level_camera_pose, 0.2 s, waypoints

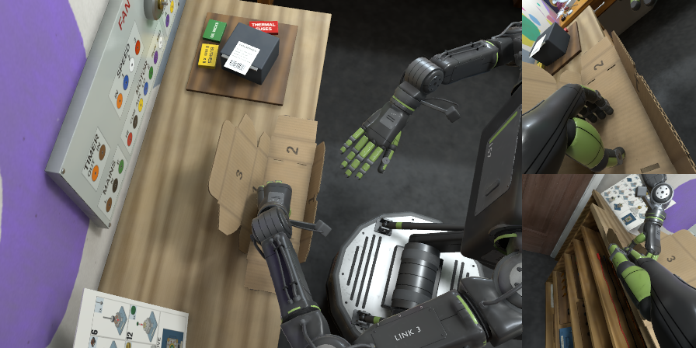R 278 1123 525, -16 97 -20, -66 -26 -71, 30, tips 55 104 74, 27 144 97, 4 153 102, -17 141 103, -40 123 85. L 53 1156 400, 0 100 0, -10 0 -99, 51, tips 13 -14 124, 21 -80 125, 4 -81 125, -12 -83 122, -28 -84 109. Base. Camera 1973, 1 92 39, 100 -1 0
R569781381484597480434474429030t500500500i500500500m500500500r500500500l500500500 L513789350500600500490500401051t500500500i500500500m500500500r500500500l500500500 B500500500

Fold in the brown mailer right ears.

R570779394486597478432475432029i500500501r500504494 L514791350501600500490500401053t502501501i500499500m500499500l500499501
